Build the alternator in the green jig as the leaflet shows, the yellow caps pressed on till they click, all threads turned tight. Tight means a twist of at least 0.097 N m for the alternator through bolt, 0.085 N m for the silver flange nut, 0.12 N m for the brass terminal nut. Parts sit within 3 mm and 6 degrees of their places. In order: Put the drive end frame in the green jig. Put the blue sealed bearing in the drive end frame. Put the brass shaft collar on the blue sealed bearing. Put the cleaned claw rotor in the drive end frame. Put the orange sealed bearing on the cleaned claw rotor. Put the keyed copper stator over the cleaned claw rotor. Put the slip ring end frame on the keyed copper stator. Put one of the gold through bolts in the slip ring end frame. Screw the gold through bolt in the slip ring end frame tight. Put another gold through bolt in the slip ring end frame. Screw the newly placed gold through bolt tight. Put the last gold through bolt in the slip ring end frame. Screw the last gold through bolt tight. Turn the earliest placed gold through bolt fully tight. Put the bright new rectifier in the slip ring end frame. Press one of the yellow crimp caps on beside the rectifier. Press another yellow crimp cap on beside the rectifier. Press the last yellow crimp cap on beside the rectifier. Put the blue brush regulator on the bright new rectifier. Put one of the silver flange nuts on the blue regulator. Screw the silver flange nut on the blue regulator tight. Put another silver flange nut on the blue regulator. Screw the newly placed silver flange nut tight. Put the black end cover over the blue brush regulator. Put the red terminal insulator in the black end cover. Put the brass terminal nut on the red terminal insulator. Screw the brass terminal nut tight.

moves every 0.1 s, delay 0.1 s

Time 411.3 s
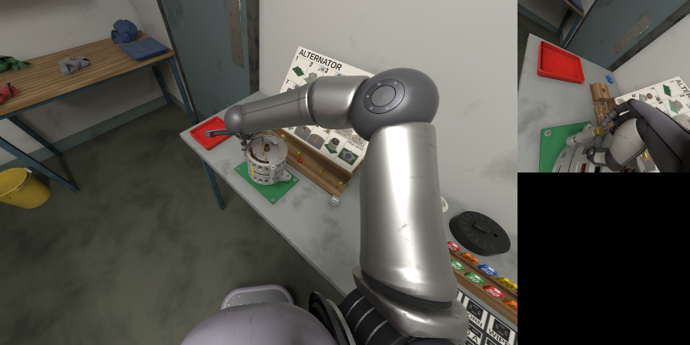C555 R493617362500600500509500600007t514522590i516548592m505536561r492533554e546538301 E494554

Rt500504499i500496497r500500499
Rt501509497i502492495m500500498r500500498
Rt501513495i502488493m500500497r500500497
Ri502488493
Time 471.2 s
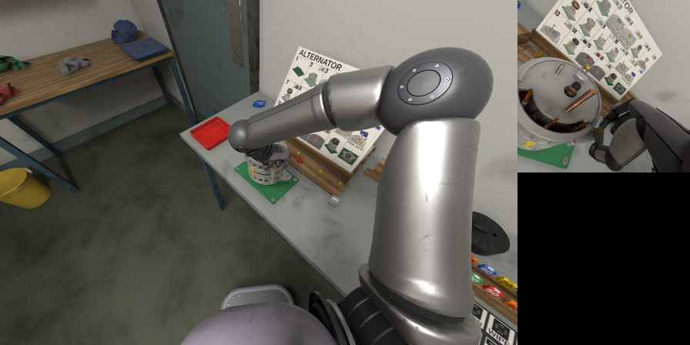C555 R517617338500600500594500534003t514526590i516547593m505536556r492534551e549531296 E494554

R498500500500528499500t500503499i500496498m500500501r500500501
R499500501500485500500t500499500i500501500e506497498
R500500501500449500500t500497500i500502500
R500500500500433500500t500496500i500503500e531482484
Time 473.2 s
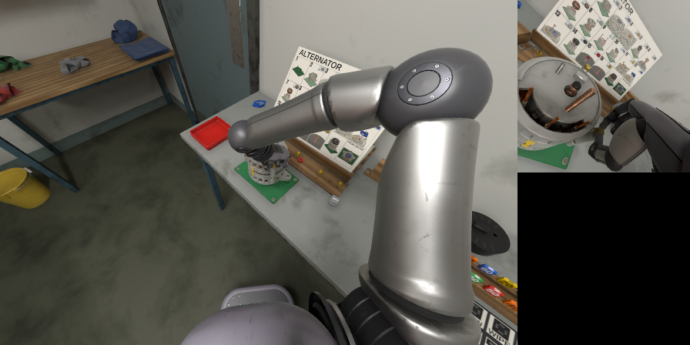C555 R517617338500600500594500534003t515526590i515547593m505536555r492534549e549531296 E494554

R498500500500528500500t501503499i501496498m500501500r499500500e490510507
R499500501500484500500t500499500i499501500m500500501r500500501
R500500501500449500500t501497500i498502500e521486489
R500499501500433500500t501496500i499503500
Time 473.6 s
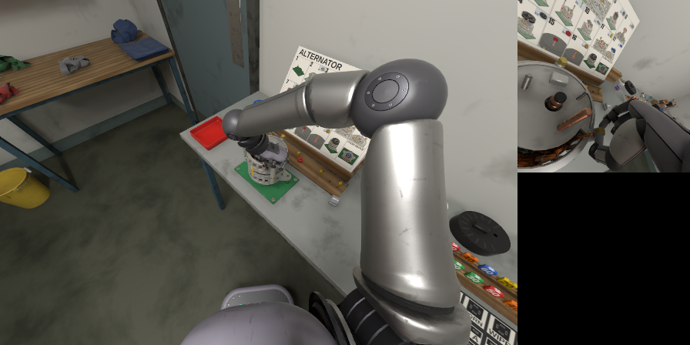C555 R516617338500600500600500509004t514525590i515548593m505537555r492534549e544535298 E494554

R500499499499428500500t500495500i499504500e539484483
R499499499499431500500t499500500i501497499m500500507r500500506
R499499498500450500500t499500500i501494499
R499499498500472500500
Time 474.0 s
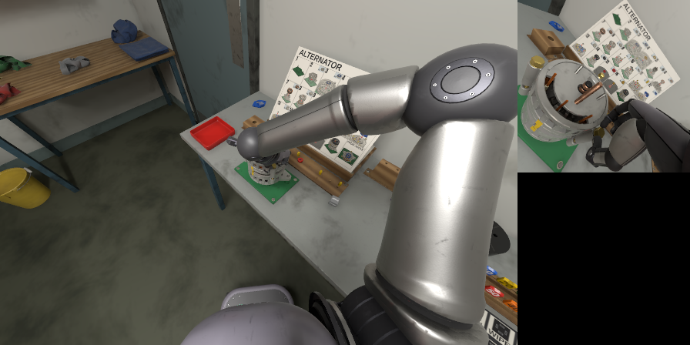C555 R517617338500600500565500576008t514522590i515549593m506536558r492534552e555530294 E494554

Rt500501500i500499499
Rt501505498i501495496m500501500r500500499
Rt501510496i502490493m500500498r500500497
Rt502513495i503487492m500500497
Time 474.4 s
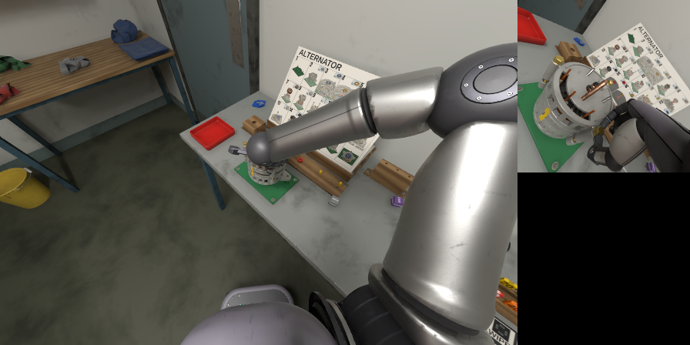C555 R517617338500600500552500585005t514525590i515548592m506537562r492534555e559529291 E494554

Rt501510496
R498499499501504500500t501511495i503486491m500500497r500500498
R499499499501523500500r500500498e484504507
R499500499500545500500t501511495m500500497r500500498
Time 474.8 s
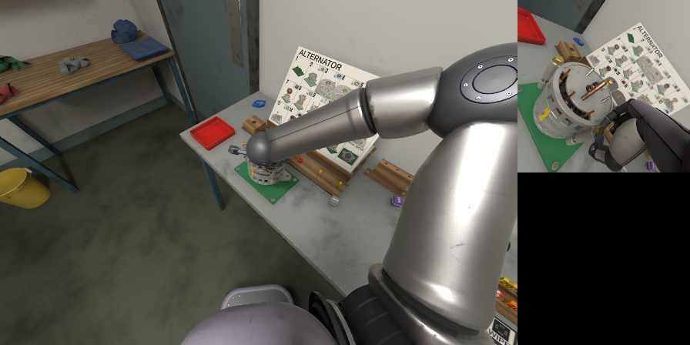C555 R516617338500600500554500584003t515526590i515548592m506537558r492534552e559529291 E494554

R499500499500563500500r500500498e461513518
R498500500500570500500
R498500500500573500500m500500498r500500498e466521519
R498500500500566500500t501508496i502489493
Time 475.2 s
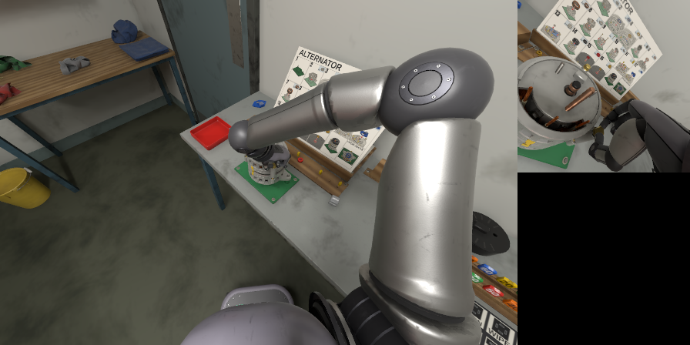C555 R517617338500600500594500534003t514526590i515547593m506537556r492534550e550531296 E494554

R499500501500529500500t501503499i501496498m500500499r499500500e490511508
R499500502500485500500t500499500i499501500m500500501r500500501
R500500502500449500500t501497500i499502500e519486489
R500499501500433499500t500496500i499504500
